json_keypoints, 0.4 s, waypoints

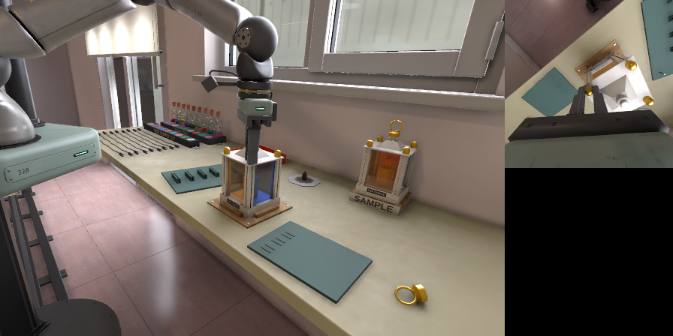R 577 127 887, 0 0 -100, -46 89 0, 14. Base. Camera 715 -400 1052, -23 91 -33, 96 26 5
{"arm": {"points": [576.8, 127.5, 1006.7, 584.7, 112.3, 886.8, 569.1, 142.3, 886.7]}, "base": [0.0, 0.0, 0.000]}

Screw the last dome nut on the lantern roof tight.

{"arm": {"points": [576.8, 127.4, 1006.7, 586.9, 107.7, 886.8, 567.0, 146.7, 886.7]}, "base": [-0.1, 0.1, 0.000]}
